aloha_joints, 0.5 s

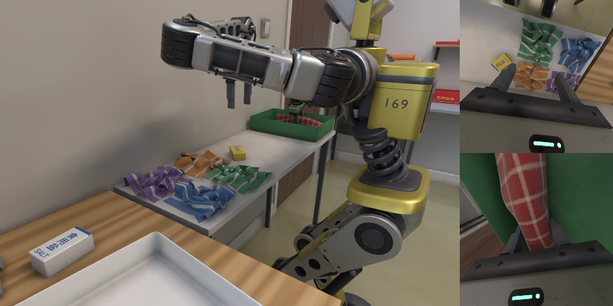R joints 98 63 -132 64 -97 62 -172, 453 -610 37, 0 -41 -91, 0 91 -41, 49. L joints 105 35 -84 116 -73 98 -95, 352 96 252, 0 0 -100, -4 100 0, 79. Torso joints 337. Base. Camera -150 805 413, 57 -75 -35, -79 -61 1
[1.825, 0.608, -1.464, 2.019, -1.270, 1.706, -1.661, 0.72, 1.714, 1.101, -2.296, 1.117, -1.698, 1.079, -3.010, 0.45, 0.337, 0.000, 0.000, 0.000]

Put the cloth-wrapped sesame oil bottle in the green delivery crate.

[1.826, 0.608, -1.463, 2.019, -1.269, 1.707, -1.661, 0.72, 1.712, 1.092, -2.312, 1.108, -1.687, 1.065, -3.009, 0.39, 0.336, 0.000, 0.000, 0.000]
